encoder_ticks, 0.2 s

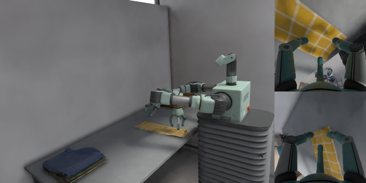R joints 85 16 -91 65 -111 50 4, 718 21 867, 48 49 -73, -64 -37 -67, 43, tips 0 -29 147, 25 15 147, -25 15 147. L joints 100 25 -106 122 -117 94 -48, 387 85 836, 0 5 -100, -43 -90 -4, 75, tips 0 46 147, 40 -23 147, -39 -23 146. Torso joints 269. Base. Camera -322 1380 1492, 63 -74 -24, -77 -63 -8
3015,2229,1017,2792,790,2614,2097,43,0,-29,147,25,15,147,-25,15,147,3181,2332,845,3440,718,3112,1506,75,0,46,147,40,-23,147,-39,-23,146,269,0,0,2048

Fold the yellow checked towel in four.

3015,2229,1017,2792,790,2614,2098,43,0,-29,147,25,15,147,-26,15,146,3159,2357,833,3438,701,3075,1463,76,0,46,147,40,-23,147,-39,-23,146,269,0,0,2048
